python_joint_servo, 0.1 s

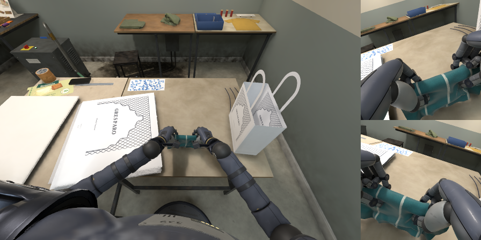R joints 9 15 -39 98 10 -40 39, 500 17 90, 13 45 -88, 96 17 22, 7, tips 15 29 124, 16 59 125, 7 44 67, -10 41 60, -21 40 55. L joints 2 30 -39 109 -9 -44 72, 484 105 90, 27 -38 -88, -96 -17 -22, 6, tips 15 -30 124, 16 -59 126, 7 -43 72, -10 -40 65, -21 -39 58. Torso joints 798. Base. Camera 122 14 742, 59 12 -80, 19 -98 0
right.servo_j([0.161, 0.257, -0.684, 1.702, 0.174, -0.704, 0.682])
right.gripper.move(0.007)
right.move_thumb(0.015, 0.029, 0.124)
right.move_index(0.016, 0.059, 0.125)
right.move_middle(0.007, 0.044, 0.067)
right.move_ring(-0.010, 0.041, 0.060)
right.move_little(-0.021, 0.040, 0.055)
left.servo_j([0.034, 0.518, -0.672, 1.902, -0.159, -0.775, 1.259])
left.gripper.move(0.006)
left.move_thumb(0.015, -0.030, 0.124)
left.move_index(0.016, -0.059, 0.126)
left.move_middle(0.007, -0.043, 0.072)
left.move_ring(-0.010, -0.040, 0.065)
left.move_little(-0.021, -0.039, 0.058)
torso.move(0.798)
base.move(0.000, 0.000, 0.000)

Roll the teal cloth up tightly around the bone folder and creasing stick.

right.servo_j([0.159, 0.268, -0.697, 1.723, 0.251, -0.858, 0.697])
right.gripper.move(0.000)
right.move_thumb(0.016, 0.032, 0.123)
right.move_index(0.016, 0.055, 0.124)
right.move_ring(-0.011, 0.042, 0.059)
left.servo_j([0.043, 0.543, -0.700, 1.916, 0.005, -0.867, 1.237])
left.gripper.move(0.003)
left.move_thumb(0.015, -0.032, 0.124)
left.move_index(0.016, -0.057, 0.125)
left.move_middle(0.007, -0.043, 0.073)
left.move_little(-0.021, -0.039, 0.057)
